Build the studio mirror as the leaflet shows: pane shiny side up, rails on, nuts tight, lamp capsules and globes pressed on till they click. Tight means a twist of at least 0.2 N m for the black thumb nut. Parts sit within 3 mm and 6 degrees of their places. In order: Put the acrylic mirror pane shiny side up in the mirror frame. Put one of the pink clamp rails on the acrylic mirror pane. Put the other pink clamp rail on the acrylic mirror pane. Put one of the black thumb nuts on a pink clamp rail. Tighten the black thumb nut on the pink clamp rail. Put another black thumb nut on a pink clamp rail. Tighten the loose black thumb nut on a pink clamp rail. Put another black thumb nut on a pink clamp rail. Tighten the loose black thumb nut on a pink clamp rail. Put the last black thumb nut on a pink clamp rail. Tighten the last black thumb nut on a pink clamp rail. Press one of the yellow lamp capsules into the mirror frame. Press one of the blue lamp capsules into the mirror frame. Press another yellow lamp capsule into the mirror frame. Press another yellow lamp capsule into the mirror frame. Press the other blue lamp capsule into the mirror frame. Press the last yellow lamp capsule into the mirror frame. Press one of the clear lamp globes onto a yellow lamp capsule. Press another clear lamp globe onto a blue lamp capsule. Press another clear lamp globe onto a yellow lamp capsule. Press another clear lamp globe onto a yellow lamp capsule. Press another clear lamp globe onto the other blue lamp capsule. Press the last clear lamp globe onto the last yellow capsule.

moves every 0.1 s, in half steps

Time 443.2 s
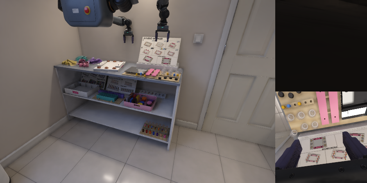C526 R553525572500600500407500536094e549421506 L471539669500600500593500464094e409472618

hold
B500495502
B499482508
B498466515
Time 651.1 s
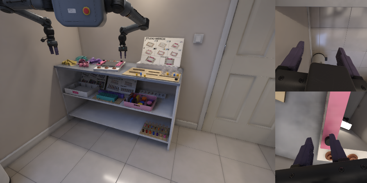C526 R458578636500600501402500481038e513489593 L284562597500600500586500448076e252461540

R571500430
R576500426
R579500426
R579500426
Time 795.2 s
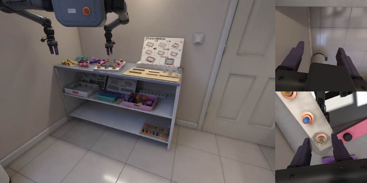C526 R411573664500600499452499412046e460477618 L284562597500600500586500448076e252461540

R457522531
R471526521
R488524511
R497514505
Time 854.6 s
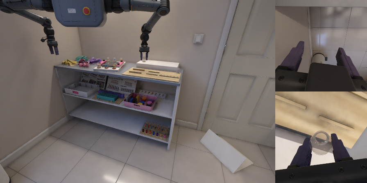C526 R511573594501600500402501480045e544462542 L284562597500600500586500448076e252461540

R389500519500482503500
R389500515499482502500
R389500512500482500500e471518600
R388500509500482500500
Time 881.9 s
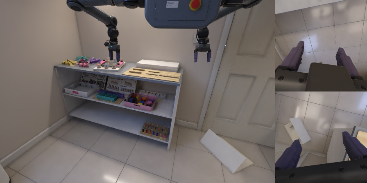C526 R628557508502594466400500494094e674453496 L451562532500600500575500434076e406462482

B480458493
B482463494
B484467495
B486471495
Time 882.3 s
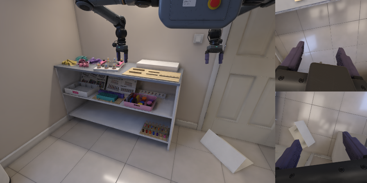C526 R642557497501594466400500496094e690453483 L466562524500600500574500433076e422462474

B489476496
B492482497
B494487498
B496491498
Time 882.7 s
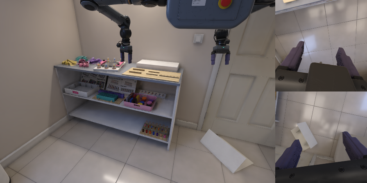C526 R651557490501594466400500497094e698453476 L475562519500600500573500432076e431462470

hold
hold
hold
hold
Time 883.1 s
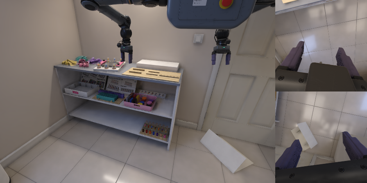C526 R651557490501594466400500497094e699453476 L475562519500600500573500432076e431462469

hold
B498498502
B494491508
B487480517
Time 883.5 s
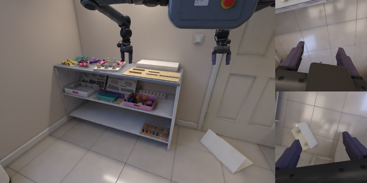C526 R651557490501594466400500496094e700453476 L475561517500600500574500432076e432462467

B480470525
B475461532
B471454538
B468450542
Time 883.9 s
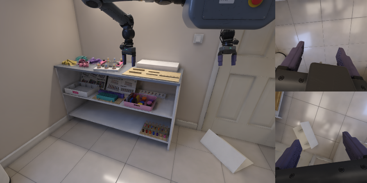C526 R661557483505594466401500485094e709453474 L483562491500600500581500441076e443462440

B466447545
B466447545
B467448544
B469452541
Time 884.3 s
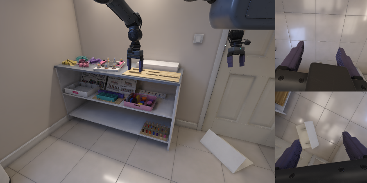C526 R672557476510594467404500472094e721453474 L495562459500600500588500453076e462462404

B473457536
B477465530
B483474522
B489484514
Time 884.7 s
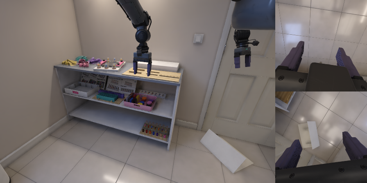C526 R680557472512594468407500464094e730453475 L504562442500600500591500460076e479462381

hold
hold
hold
hold
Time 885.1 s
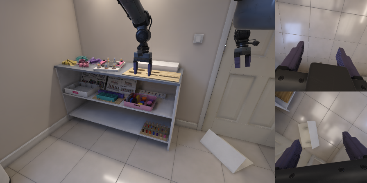C526 R680557472512594468407500463094e730453475 L505562440500600500592500460076e480462379

hold
hold
hold
R500504500 L500504500
R500510500e500510500 L500510500e500510500
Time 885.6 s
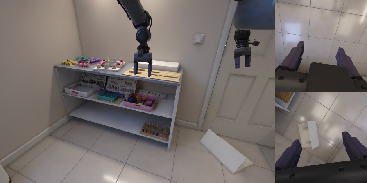C526 R680557472512594468407500463094e730453475 L505562440500600500592500460076e480462379

R500516500e500518500 L500516500e500518500
R500522500e501524498 L500522500e501524498
R500528500e500528500 L500528500e501530498
R500534500e500534500 L500534500e500536500
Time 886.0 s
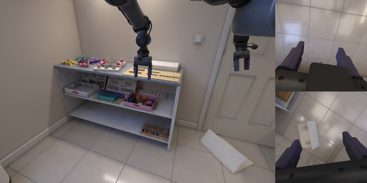C526 R680563472512594468407500463094e730458475 L505567440500600500592500461076e480467379

R500540500e500540500 L500540500e500540500
R500546500e500544500 L500546500e500542500
R501552498e499548502 L500552500e500544503
R500550500e499548502 L500550500e500542503
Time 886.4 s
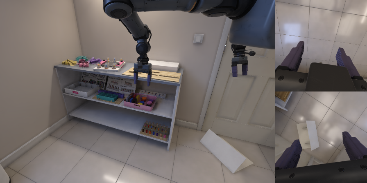C526 R680574472512594468407500463094e730468475 L505579440500600500592500460076e480476379

R500544500e499542502 L500542500e500540500
R500538500e500538500 L500538500e500540500
R500538500e500540500 L500538500e500540500
R500540500e500540500 L500540500e500540500
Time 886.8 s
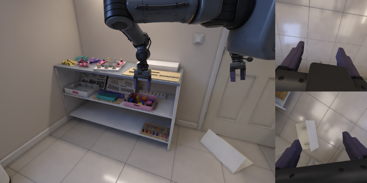C526 R680583472512594468407500463094e730477475 L505588440500600500592500460076e480485379

R500538500e500538500 L500538500e500540500
R500538500e500540500 L500540500e500540500
R500538500e500540500 L500538500e500540500
R500542500e500540500 L500540500e500540500
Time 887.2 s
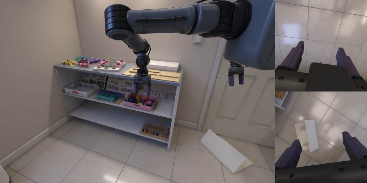C526 R680591472512594468407500463094e730486475 L505595440500600500592500460076e480494379

R500540500e500540500 L500540500e500540500
R500538500e500540500 L500540500e500540500
R500538500e500540500 L500538500e500540500
R500542500e500542500 L500540500e500540500
